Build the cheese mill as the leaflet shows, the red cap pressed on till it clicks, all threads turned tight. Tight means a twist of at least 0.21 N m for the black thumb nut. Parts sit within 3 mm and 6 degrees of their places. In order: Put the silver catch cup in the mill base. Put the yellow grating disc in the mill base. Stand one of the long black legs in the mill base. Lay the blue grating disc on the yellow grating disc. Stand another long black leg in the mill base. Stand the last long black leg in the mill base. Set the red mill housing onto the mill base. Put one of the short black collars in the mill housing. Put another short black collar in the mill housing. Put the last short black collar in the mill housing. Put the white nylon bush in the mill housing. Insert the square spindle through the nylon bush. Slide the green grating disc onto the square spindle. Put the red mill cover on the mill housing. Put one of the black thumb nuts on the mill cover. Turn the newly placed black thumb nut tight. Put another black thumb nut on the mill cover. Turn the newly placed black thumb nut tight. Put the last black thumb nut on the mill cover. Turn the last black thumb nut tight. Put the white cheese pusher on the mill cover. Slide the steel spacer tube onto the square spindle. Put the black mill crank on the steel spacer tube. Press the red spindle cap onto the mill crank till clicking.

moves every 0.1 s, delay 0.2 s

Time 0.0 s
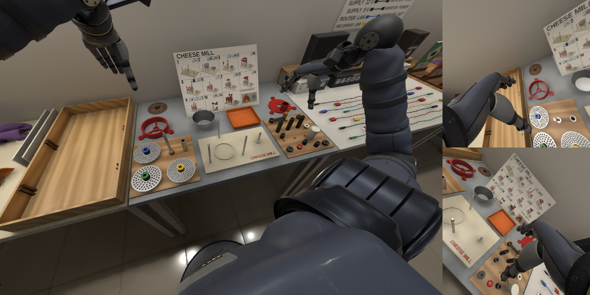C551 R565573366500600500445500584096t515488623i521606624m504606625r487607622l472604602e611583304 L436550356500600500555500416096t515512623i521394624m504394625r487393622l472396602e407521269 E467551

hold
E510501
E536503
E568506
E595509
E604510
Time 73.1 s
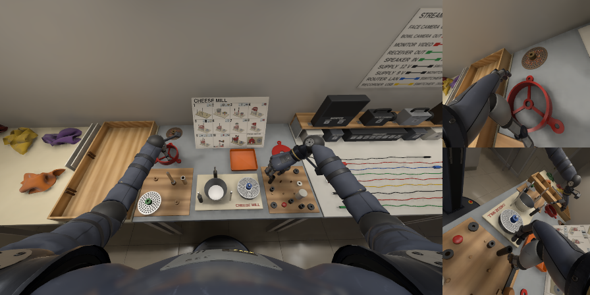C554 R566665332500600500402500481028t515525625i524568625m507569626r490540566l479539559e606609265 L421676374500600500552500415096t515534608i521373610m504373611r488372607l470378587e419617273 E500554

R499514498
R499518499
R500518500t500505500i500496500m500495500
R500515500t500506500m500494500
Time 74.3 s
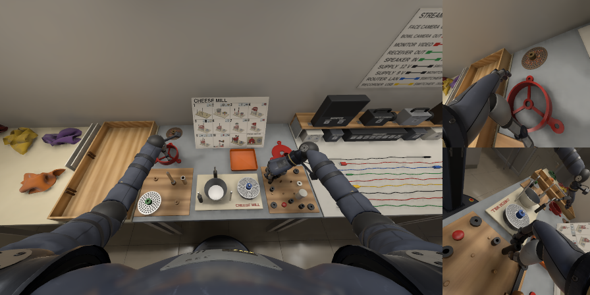C554 R566675332500600500402500481013t515532625i524561626m506559626r490540566l479539559e603611265 L421676374500600500552500415096t515534608i521373610m504373611r488372607l470378587e419617273 E500554

R500490500t501515495i499493498m500493497r500500497l501501497
R499480500m500492497r500500497l501501498
R496471498501499500500t500509497i499495498m500494497r500500497l500500498
R492466496500496500500r500500497l500500498
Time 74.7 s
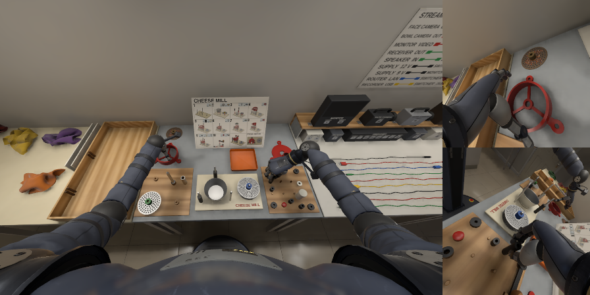C554 R566671332500600500402500481011t516534624i524561625m506559626r490540562l479540556e605610265 L421676374500600500552500415096t515534608i521373610m504373611r488372607l470378587e419617273 E500554

R482464491500492500500r500500497l500500498
R471464487500488500500t500512497l500501498
R464468484499485500500t500511497m499495498r500501497l500501498
R460472482499484500500t500512497i499495499l500501498
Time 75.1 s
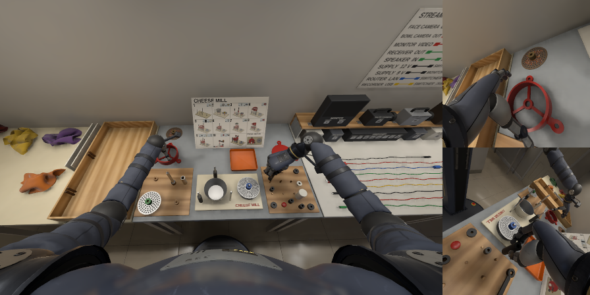C554 R558655328500600501405500470011t516533624i524560625m507559625r490540559l479540553e607608265 L420676374500600500552500415096t515534608i521373610m504373611r488372607l470378587e419617273 E500554

R458475481500483500500t500514496i499494499m500494498
R458478481500482500500t500512497r499501499l500501499
R457481481499482501500t500512496i499493498m500493497e481502521
R457483481499482501500t499511497i498494498r499501499e483497525
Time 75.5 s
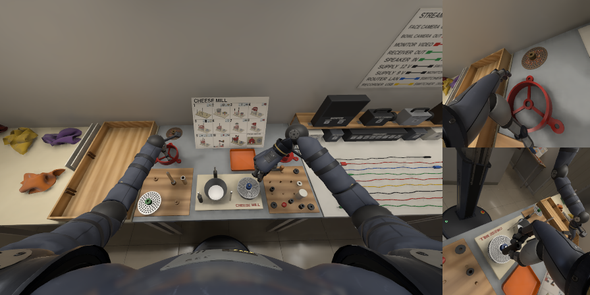C554 R540644320500600501416501447011t516534624i524561626m507559626r490541557l478541551e601609272 L421676374500600500552500415096t515534608i521373610m504373611r488372607l470378587e419617273 E500554

R457486481500482500500m499494497r500502499e484492528
R458489482500483500500e480493527
R462495483499485500500t500512496e480494524
R469501485499487500500t500514495m500493497e481496518
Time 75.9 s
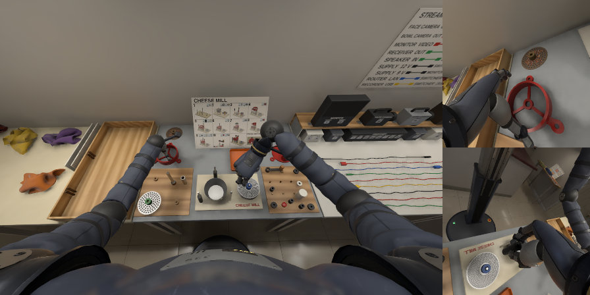C554 R521638311500600501433501426011t515533625i523560625m506559625r490543556l478542551e593607283 L421676374500600500552500415096t515534608i521373610m504373611r488372607l470378587e419617273 E500554

R481507491500492501500t500515495i499493497e487500509
R491510496500496501500t500512496i499494498m500494498e493503501
R498507499t500510497i499495498
Rm500495498
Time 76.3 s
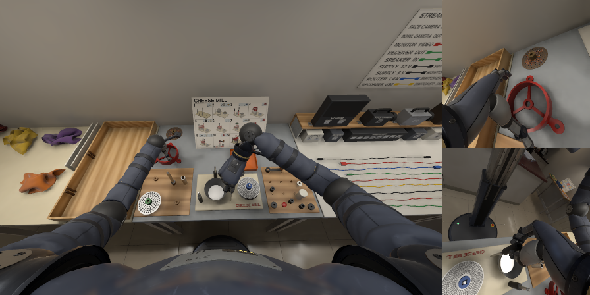C554 R512640307500600501444501417011t515534624i524560625m506559626r490543556l478542551e587606288 L421676374500600500552500415096t515534608i521373610m504373611r488372607l470378587e419617273 E500554

hold
Rt499510497
hold
R501501500499500501500
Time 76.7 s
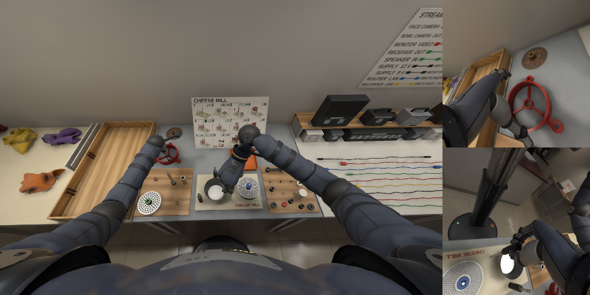C554 R512641307500600500444500417011t515534624i523561625m506559626r490543556l478542551e587607288 L421676374500600500552500415096t515534608i521373610m504373611r488372607l470378587e419617273 E500554

R502502501498500502500
R502504502498500503500
R501506502
R501507501
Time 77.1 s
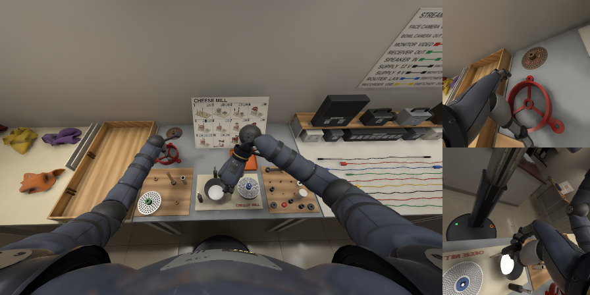C554 R512642308497600498444497417011t515534624i523561625m506559626r490543556l478542551e588607287 L421676374500600500552500415096t515534608i521373610m504373611r488372607l470378587e419617273 E500554

R500507500
hold
hold
R500500500
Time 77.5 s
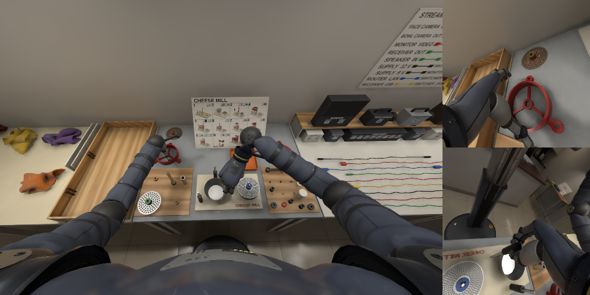C554 R513644308497600498444496417011t515534624i523561625m506559626r490543556l478542551e588608286 L421676374500600500552500415096t515534608i521373610m504373611r488372607l470378587e419617273 E500554

hold
R500502500t500511496i499494498m500493497 L500501500
R500511499t500513496i499493498 L502506500
R499521499m500492497 L503513500
R499529500 L503517500500499500500
R500534500 L501518500t500498502i500506504m500505503r500504504l501504505
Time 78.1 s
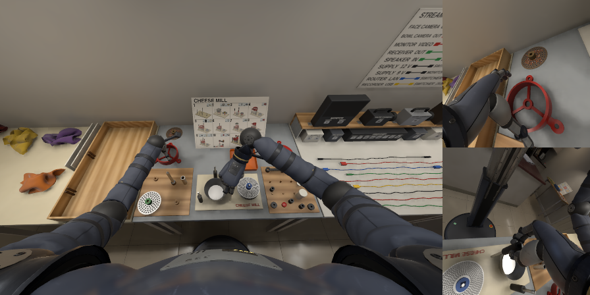C554 R513648308497600498444497417011t515534624i524560625m506559626r490543556l478542551e587609285 L421678374500600500552500415096t515534608i521373610m504373611r488372607l470378587e420617274 E500554

R500535500 L500515500t500496504i500507505m500506504r500505504
R500534500t500516495i499493498m500492496 L500510500m500505504r500505504l501505505
R500530500t500518494i498492497m500491496 L500505500t500496504i500505504m500504504r500506504l501505505
R500526500t500514496i499493498m500493497 Lt500497502i500504503m500504503r500505504l500506505
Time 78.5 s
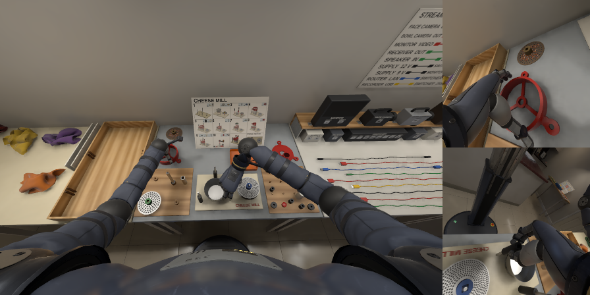C554 R512662308497600498444496417011t515533624i524560625m506559626r490543556l478542551e585612282 L421685374500600500553500415096t515531611i521379614m504377614r488376611l472383592e423617275 E500554

R500519499t500505499i499498499m500498499 Li500505504m500505504r500505504
R500512500t500499500i500501500m500501500 Lt500503497i500501500m500505503r500505503l500505503
R500506500500501500500t500498500i500503500m500502500 Lt500504497m500505503r500506504l500505503
R500502500t500497500i500503500m500503500 Lm500505503r500506503l500505504
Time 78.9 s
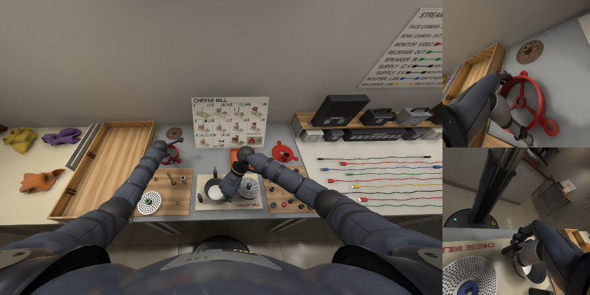C554 R512673308497600498444496417012t515533625i524560625m506559626r490543556l478542551e583613281 L422686374500600500553500415096t515528614i521382617m504382619r488382615l472389598e423617275 E500554

R501500500500500500500t500496500i500504500m500504500 Li500499500m500505503r500505503l500505504
Rt500494500i500506500m500507500r500498504l501498502 Li500498499m500499500r500501501l500500501
R500500500t500496499i500503500r500499503l500499503 Lt500494504i500502501m500501500l500497498
Rr500498507l501498506 Lt500489507i500506503m500503500
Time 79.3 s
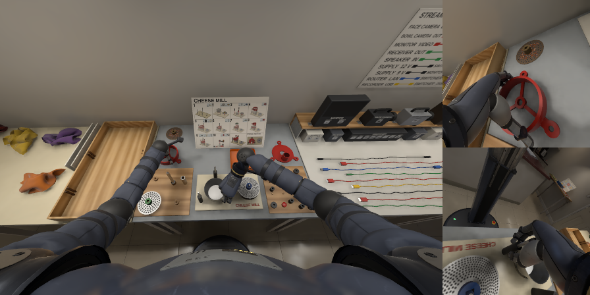C554 R512674308497600498444496418020t515529625i524565625m506563626r490543556l478542551e583614281 L421686374500600500553500415096t515532611i521382617m504387622r488389619l472395602e423617275 E500554

Rm500501499r500499504 Lt500485508i500509504m500505501r500501500l500497498
R500494500t500499500i500501500r500500504l500499502 L500494500m500506501
R500485500501500499500r500500502l500500502 L501484499500501500500t500487505i500513506m500512504r500505502l500503502
R500472500m500501500r500500502 L505473496500505500500t499488504i499514506m500514504
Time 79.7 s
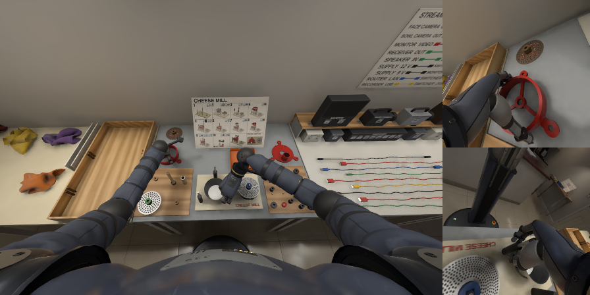C554 R512673308497600498444496418026t515526624i524567625m506568625r490541562l479539557e583614281 L422685374500600500553500415096t516523617i521384618m504386621r488389619l472392600e423618275 E500554

R500460499502500498500r500500502 L513465490500511500500t498488504l500503502e480500486
R501453499r500500502l500500502 L519465484500515500500t497488504e477499483
R503452499501501498500r500499501 L521471482500518500500
R514460503500503499500r500499501 L523478482500519499500
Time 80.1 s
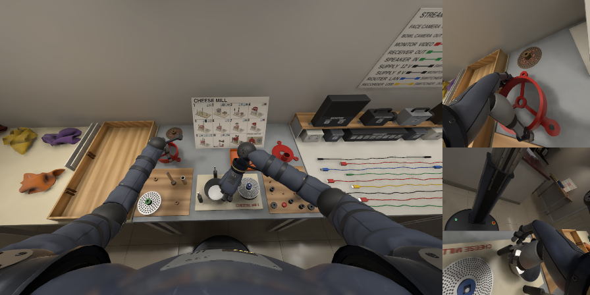C554 R512660308499600500444499417028t515525624i524568625m506568625r490541565l479539558e586610284 L425673371500600500543500410096t517523617i521384619m504387623r488391620l472395602e415618269 E500554

R531477508499507500500 L523482483499519499500t496489503i500514505
R544493511499510500500 L523483483499518500500
R549505511500511500500 L524484483500519500500
R549512511500511500500 L524486482500519500500
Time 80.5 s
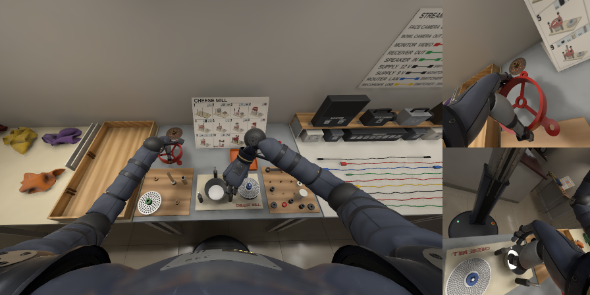C554 R522645310500600501437500422028t515525624i524568625m506568625r490540566l478539560e597606282 L435664363500600500517500401096t516523618i521384619m504387623r488391620l472396602e409617263 E500554

R547517511500511500500 L523487482500518500500t496491503r501503501
R544520511500511500500 L521488482500518499500
R543523511500510500500 L521489483500519499500
R541527511500509500500 L522490483499519500500
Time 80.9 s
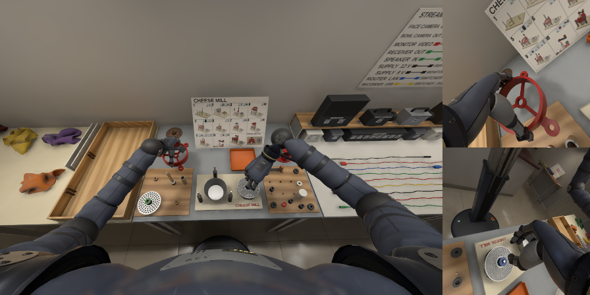C554 R542651315499600501425500434028t515525624i524568625m506568625r490540566l478539560e609602273 L445658356499600500489500401096t516523617i521384619m504387623r488391620l472396602e403614261 E500554

R539530510500509500500 L523489483499518500500
R533532508500508499500 L523490483500518499500t496491502m501513502r500504501
R525533506500506499500 L522491483500518499500
R515529504501504500500 L522492482500518500500
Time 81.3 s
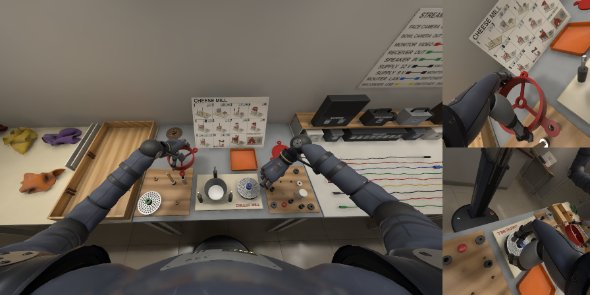C554 R560663320499600500417499445028t515525624i524568625m506568625r490540566l478539560e613601268 L455654348500600500461500408096t515523617i521385619m504387623r488391621l472396602e399612260 E500554

R507521502 L522492482500519500500
R503512500 L522492483500519500500
R501505500500500499500 L522493483499518500500
L522493482499518500500
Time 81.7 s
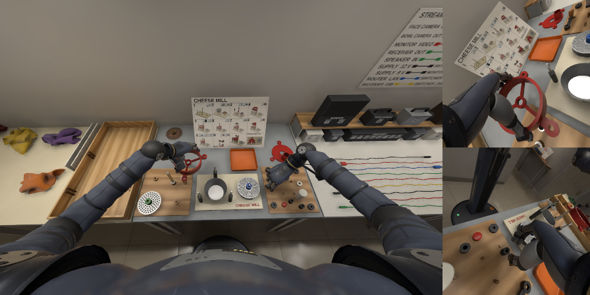C554 R566674321499600501414500449028t515525624i524568625m506568625r490540566l478539560e611603267 L465650340500600501437500422096t515523617i521385619m504387623r488391620l472396602e397609262 E500554

L523493482500518499500t497492502i499515505
L523494483500518499500
L523495483500518500500
L522495482500518500500
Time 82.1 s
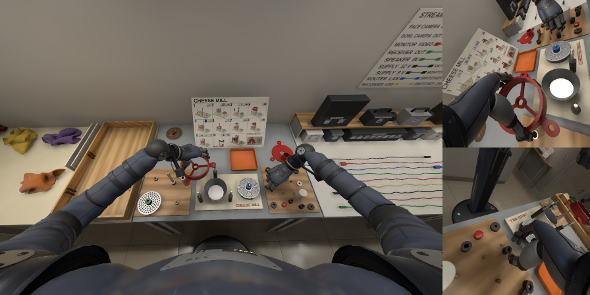C554 R566675321500600500414500449028t515525624i524568625m506568625r490540566l478539560e611603268 L475648333500600500418500443096t515522617i521385619m504387623r488391620l472396602e397608266 E500554

L522496482499519500500
L522497482499519500500m500514503
L522498483500518499500
L521500484500517499500
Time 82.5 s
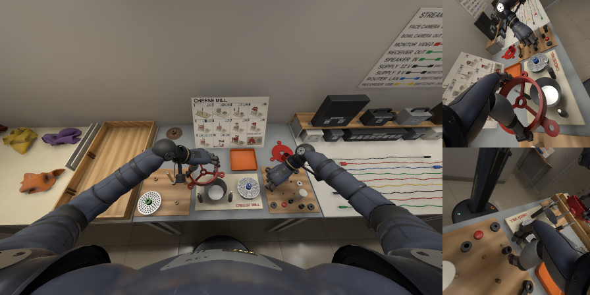C554 R566675321500600501414500449028t515525624i524568625m506568625r490540566l478539560e611603268 L485646325499600500405499468096t516522617i521385619m504387623r488391620l472396602e401608271 E500554

L519503485499515500500
L514505489500511500500i499516505r501505502
L508508493500507500500
L504508496
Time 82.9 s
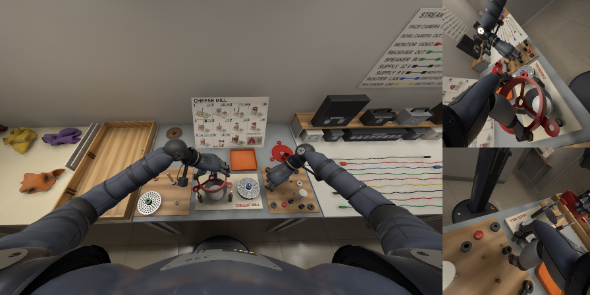C554 R566675321500600501414500449028t515525624i524568625m506568625r490540566l478539560e611603268 L493647318500600500400500492096t516522617i521385619m504387623r488391621l472396602e405609275 E500554

R499500499 Lr501506502
L500501500
hold
hold
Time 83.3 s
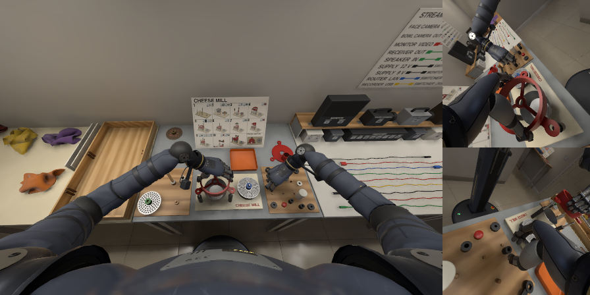C554 R566675321500600500414500449028t515525624i524568625m506568625r490540566l478539560e611603268 L495649317500600500400500496096t516522617i521385619m504387623r488391621l472396602e406610275 E500554

L499502500499501499500
L499504500499502498500
L499506500
L499507499500500499500
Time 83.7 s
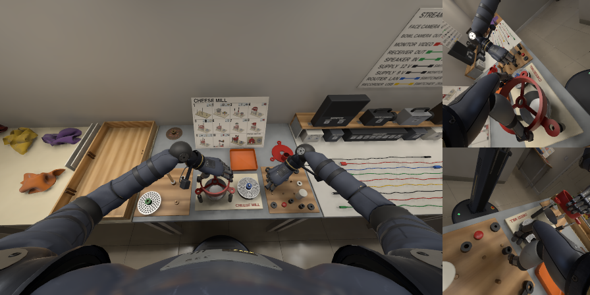C554 R566675321500600500414500449028t515525624i524568625m506568625r490540566l478539560e611603268 L495650317501600499400501497096t516522617i521385619m504387623r488391621l472396602e406610274 E500554

L500507499
L500505500
L500503500
hold
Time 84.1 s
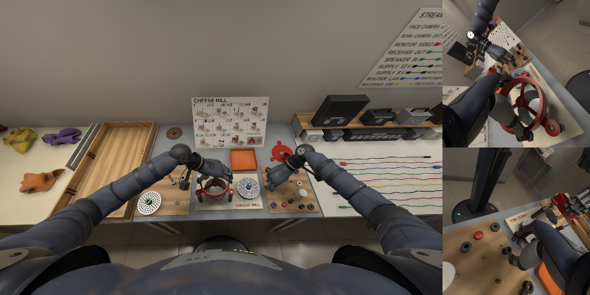C554 R566675321500600500414500449028t515525624i524568625m506568625r490540566l478539560e611603268 L495653317502600499400502497096t516522617i521385619m504387623r488391621l472396602e406611273 E500554

hold
hold
L499507500
L499516500500501500500t496491503i500516506r501506502
L500520500
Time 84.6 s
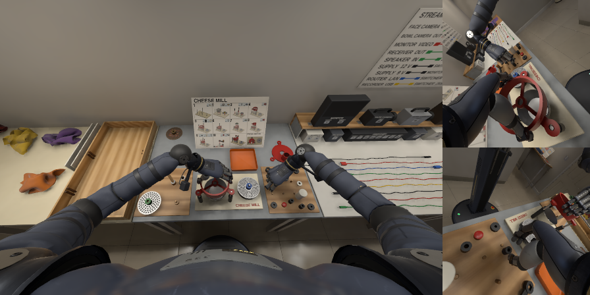C554 R566675321500600500414500449028t515525624i524568625m506568625r490540566l478539560e611603268 L495654317502600499400502497096t516522617i521385619m504387623r488391621l472396602e406611273 E500554

L500519500
L500516500
L499511500
L499505500
